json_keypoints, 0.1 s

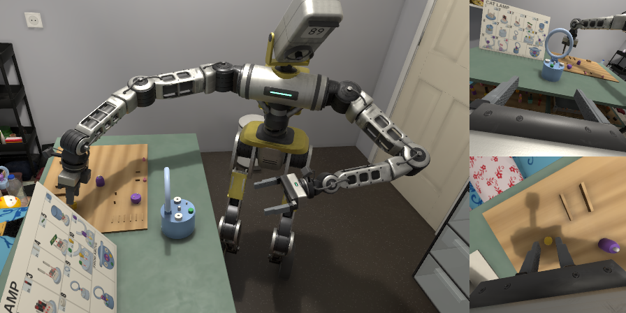R 519 -570 58, 4 -20 -98, -98 -21 0, 31. L 419 13 129, 40 -89 -21, -91 -41 -1, 110. Base. Camera 1208 40 798, -82 -13 -56, -22 97 9
{"right": {"points": [513.4, -545.3, 175.2, 543.5, -564.4, 57.9, 494.0, -574.8, 57.8]}, "left": {"points": [370.7, 119.9, 153.8, 359.1, -13.7, 128.3, 477.9, 39.1, 129.4]}, "base": [0.0, 0.0, 0.000]}

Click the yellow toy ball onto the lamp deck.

{"right": {"points": [513.5, -545.4, 162.2, 543.5, -564.5, 44.9, 494.0, -574.8, 44.8]}, "left": {"points": [370.7, 120.1, 153.8, 359.1, -13.4, 128.3, 477.9, 39.3, 129.4]}, "base": [0.1, 0.0, 0.000]}
